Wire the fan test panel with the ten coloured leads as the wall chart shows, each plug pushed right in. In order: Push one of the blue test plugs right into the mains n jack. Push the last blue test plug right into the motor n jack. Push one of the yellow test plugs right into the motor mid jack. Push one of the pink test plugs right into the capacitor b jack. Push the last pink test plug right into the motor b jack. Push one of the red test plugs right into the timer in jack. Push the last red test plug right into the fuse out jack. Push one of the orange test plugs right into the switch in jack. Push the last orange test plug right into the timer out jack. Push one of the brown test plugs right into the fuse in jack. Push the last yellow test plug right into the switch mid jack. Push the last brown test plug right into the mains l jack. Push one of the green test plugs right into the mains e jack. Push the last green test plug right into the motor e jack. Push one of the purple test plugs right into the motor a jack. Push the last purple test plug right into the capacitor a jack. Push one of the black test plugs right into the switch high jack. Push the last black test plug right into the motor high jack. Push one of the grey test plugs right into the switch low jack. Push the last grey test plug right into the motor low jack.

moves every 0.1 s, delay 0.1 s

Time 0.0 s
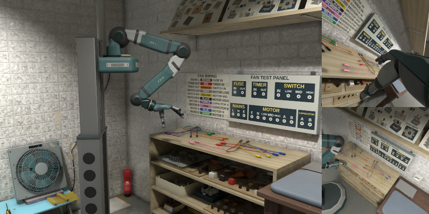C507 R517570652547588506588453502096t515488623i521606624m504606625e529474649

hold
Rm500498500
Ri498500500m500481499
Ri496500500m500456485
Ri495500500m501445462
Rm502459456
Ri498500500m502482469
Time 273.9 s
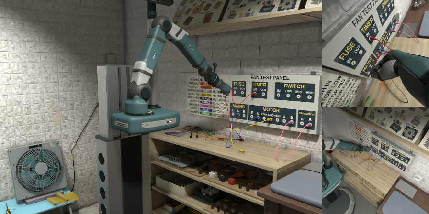C507 R597533683522548585578544455000t511544624i517549625m507545563e501445613

R498466499504500494500
R498471499504500494500
R499483499
R500494500
hold
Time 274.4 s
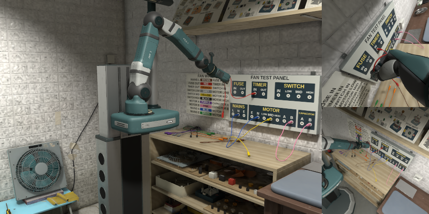C507 R596516682527539588582538458000t511544624i517549625m507545563e492442607

hold
hold
hold
hold
hold
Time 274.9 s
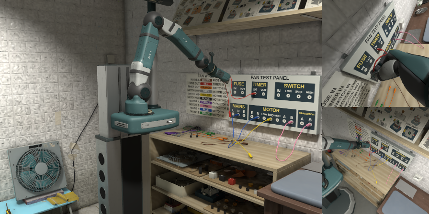C507 R596516682527539588582538458000t511544624i517549625m507545563e492442607

hold
hold
hold
hold
hold
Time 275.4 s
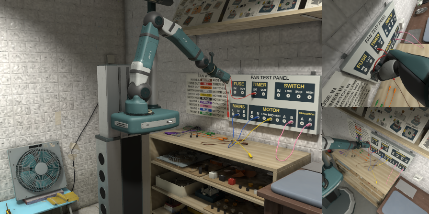C507 R596516683527539588582538458000t511544624i517549625m507545563e492442607

hold
hold
hold
hold
hold
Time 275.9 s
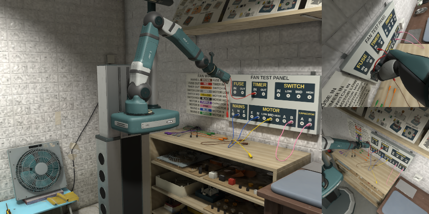C507 R596516683527539588582538458000t511544624i517549625m507545563e492442607

hold
hold
hold
hold
hold
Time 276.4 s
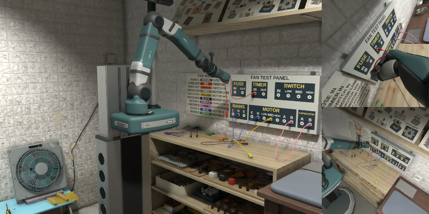C507 R596516682527539588582538458000t511544624i517549625m507545563e492442607

R496507496499500501500
R492515492497500503500
R491518490496500504500
R491519490496500504500
R490520490496500504500
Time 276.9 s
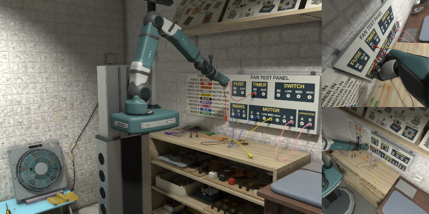C507 R593522679525543586580540456000t511544624i517549625m507545563e492441607

R490521489496500504500
R491521490497500503500
R493522491497500503500
R495523493497500503500
R497524494497500503500
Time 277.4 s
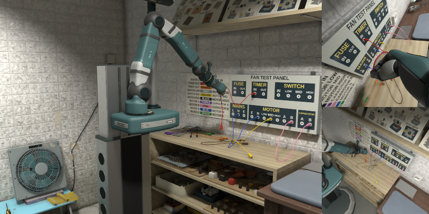C507 R588534674522550584578542454000t511544624i517549625m507545563e493442607

R498525494498500503500
R498525494498500503500
R496523496498500502500
R492523497498499503500
R489521500497498503500
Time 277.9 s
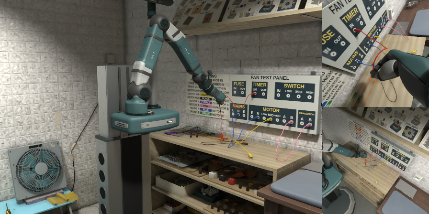C507 R586548672520554582576544452000t511544624i517549625m507545563e499444611

R486520502497497503500
R485519503497497503500
R484519503498497503500
R483518503498497503500
R484518504498497503500
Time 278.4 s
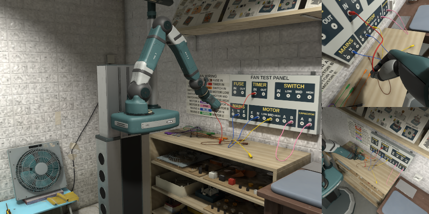C507 R578559673512559580576546454000t510544624i517549625m507545563e503446614

R484519504498497503500
R484519504497496503500
R484518504497496502500
R484518504498497502500
R484518504498497503500
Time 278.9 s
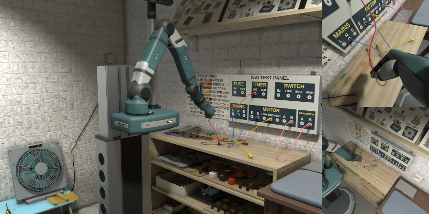C507 R569569674504563577576548456000t510544624i517549625m507545563e506448618

R486516503498497503500
R492509502
hold
hold
hold
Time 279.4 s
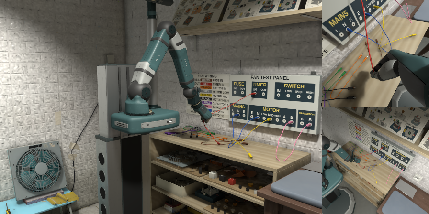C507 R564575675500565576576549458000t510544624i517549625m507545563e508450622

hold
hold
hold
hold
hold
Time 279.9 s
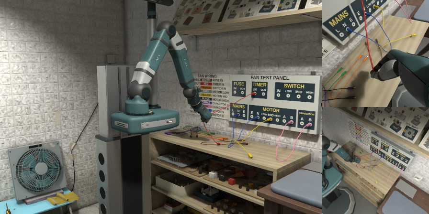C507 R564575675500565576576549458000t510544624i517549625m507545563e508450622

hold
hold
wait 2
Rt508527487i505474486
Rt507514493i503486493m500500503
Rt505493499i499510500m500500506
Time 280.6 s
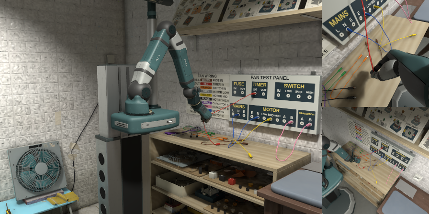C507 R564575675500565576576549458000t510544624i517549625m507545563e508450622

Rt505480500i498522501m500499510
Rt503480501i498521501
Rm500499504
Rm500500502
hold
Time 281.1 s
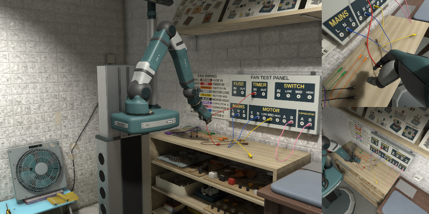C507 R564575675500565576576549458018t515524624i515570626m507544573e508450622

hold
hold
R499498499
R499493494500501500500
R500487488500502500500
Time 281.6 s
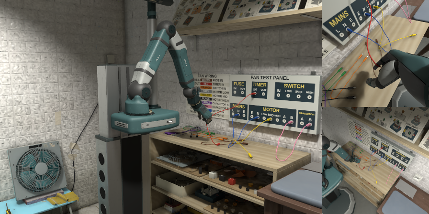C507 R564574675500565576576549458021t515522624i515572626m507544574e508450621

R500483484500503500500
R499483483500503500500
R499483485500503500500
R499486487
R500492492500501500500
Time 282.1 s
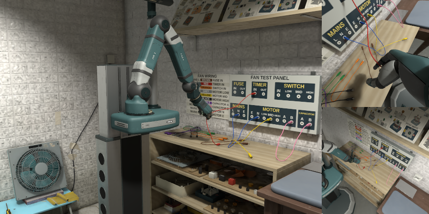C507 R564565667505565576574549454021t515522624i515572626m507544574e500445614

hold
R501500500
hold
R500500500500500500500
R500502497499500501500t500492500i500508500
R500506489496500503500t500485500i500515500
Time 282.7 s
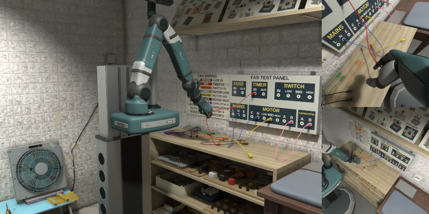C507 R564564666505565576573549453021t515522624i515572626m507544574e498444612

R501509482494500505500
R502509476493501506500
R503508474493501507500
R504504472493501507500
R505500472494502506500
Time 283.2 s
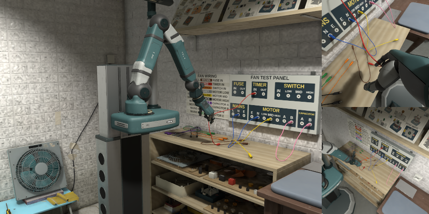C507 R564568656500573568568550447043t515507624i515586626m507544574e500444610

R504498473495502505500
R504498478496501504500
R503499488
hold
R500500499
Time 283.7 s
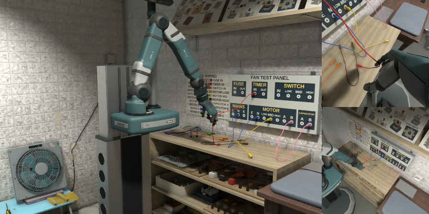C507 R566568645495578562563551441043t515506624i515587626m507544574e499443607

hold
hold
R504503497498497500500
R508507493496493500500
R510509491495491500500
R510508490495491500500
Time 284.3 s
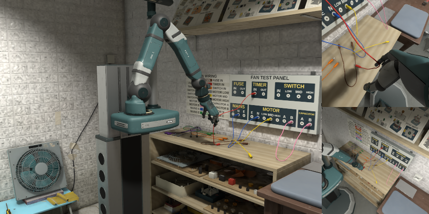C507 R568570643492580560566549443043t515506624i515587626m507544574e501444607

R511507490495491499500
R511506489495490499500
R513502488495490499500
R514499486495491499500
R514497486495491499500
